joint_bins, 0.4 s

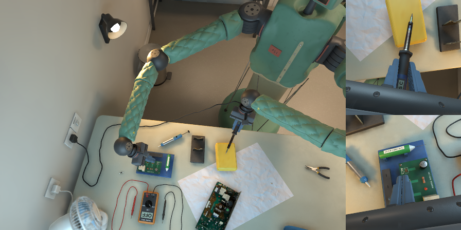R joints 77 37 -80 59 -65 89 -97, 943 -282 57, -27 51 -82, 89 46 0, 0. L joints 104 28 -108 131 73 -81 -65, 572 -5 139, 31 5 -95, 16 -99 0, 20. Torso joints 570. Base. Camera 1157 41 1257, -36 -29 -89, -58 82 -3

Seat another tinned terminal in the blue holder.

128 125 128 123 128 128 126 0 128 128 128 128 128 128 128 0 128 128 128 128
